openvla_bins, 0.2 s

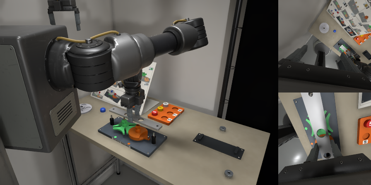R -24 110 904, 3 91 42, 60 -35 72, 38. L -338 -300 933, 2 91 42, 99 5 -16, 110. Base. Camera 586, -2 -91 -42

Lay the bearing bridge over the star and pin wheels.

121 135 133 128 128 128 1 128 128 128 128 128 128 255 128 128 128
